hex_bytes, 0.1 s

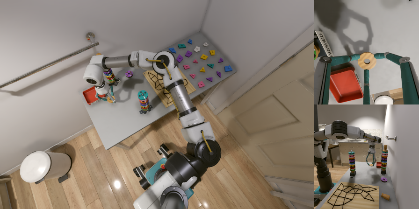R -310 909 390, 0 100 0, -26 0 -97, 45, tips 0 -27 198, 25 15 199, -26 15 199. Camera 1723, 0 93 36, 100 0 0

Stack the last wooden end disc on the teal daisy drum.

80A7FB6C6800800800D3C800800800800800800800800800
